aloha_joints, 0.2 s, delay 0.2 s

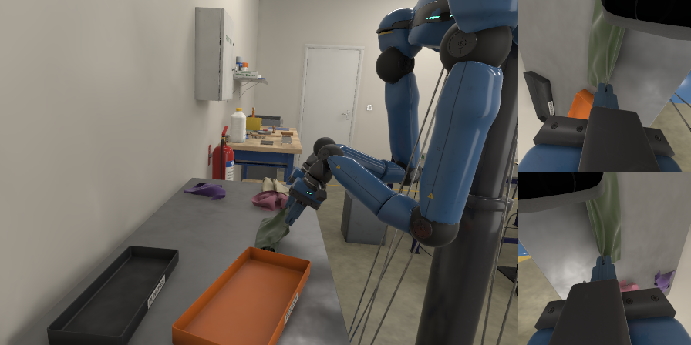R joints -15 -23 133 -7 -85 -75, 378 -167 96, 44 -1 -90, 90 -2 44, 2. L joints -51 -4 117 -20 -94 -45, 382 -31 95, 45 -1 -89, -89 2 -45, 2. Torso joints 756. Base. Camera 442 892 469, 4 -97 -24, -100 -6 5
[-0.885, -0.073, 2.042, -0.355, -1.648, -0.792, 0.03, -0.255, -0.393, 2.320, -0.125, -1.482, -1.313, 0.02, 0.756, 0.000, 0.000, 0.000]

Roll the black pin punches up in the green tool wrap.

[-0.977, -0.154, 2.007, -0.399, -1.559, -0.668, 0.04, -0.305, -0.514, 2.281, -0.156, -1.311, -1.241, 0.02, 0.756, 0.000, 0.000, 0.000]
